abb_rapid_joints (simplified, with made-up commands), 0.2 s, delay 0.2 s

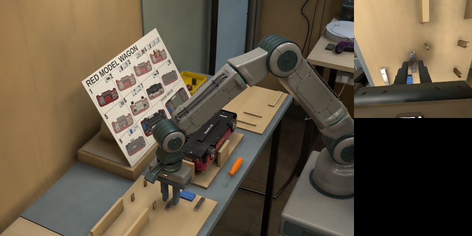R joints -31 33 18 93 -12 56 -37, 451 377 32, 1 0 -100, 100 0 1, 23. Torso joints 369. Camera -48 1219 983, 40 -72 -57, -88 -48 -2
MoveAbsJ [-31.0,32.9,18.3,92.8,-12.2,56.0,-36.6], v10, fine, tool0;
g_MoveTo 22.9;
Set_torso [369.3];

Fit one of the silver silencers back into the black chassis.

MoveAbsJ [-31.1,33.4,18.1,93.2,-12.4,55.1,-36.3], v10, fine, tool0;
